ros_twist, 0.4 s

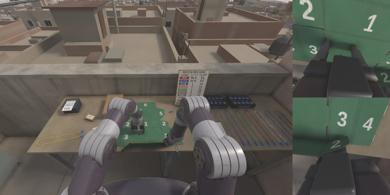R 402 -167 24, 22 2 -98, 34 -94 6, 0. L 504 54 15, 0 0 -100, 0 -100 0, 71. Base. Camera 21 -2 837, 72 -1 -69, -1 -100 0

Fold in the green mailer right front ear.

right_twist: {linear: {x: 0.073, y: 0.096, z: -0.003}, angular: {x: 0.04, y: 0.45, z: -0.39}}
right_gripper: {position: 0.000}
left_twist: {linear: {x: 0.000, y: 0.000, z: 0.000}, angular: {x: 0.00, y: 0.00, z: 0.00}}
left_gripper: {position: 0.071}
cmd_vel: {linear: {x: 0.000, y: 0.000}, angular: {z: 0.000}}
